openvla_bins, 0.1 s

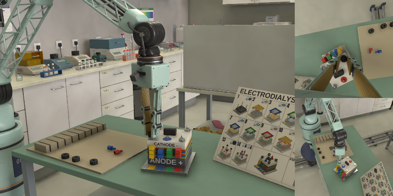R 16 113 1248, 3 97 23, -60 -17 78, 27. Base. Camera 1397, -3 -97 -23

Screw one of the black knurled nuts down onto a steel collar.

128 128 128 129 155 135 26 128 128 128
